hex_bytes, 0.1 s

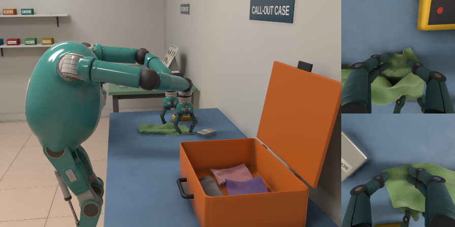R 69 600 1822, 0 100 -1, -99 0 -13, 38, tips 0 -28 146, 12 27 147, -12 27 147. L -1 601 1951, 0 100 0, 99 0 15, 38, tips 0 28 145, 12 -27 146, -12 -27 147. Base. Camera 1419, 0 27 96, 100 1 0

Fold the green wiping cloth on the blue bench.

7FF803810800800800B3480080080080080080080080080080080080D800800800B2A800800800800800800800800800800800800
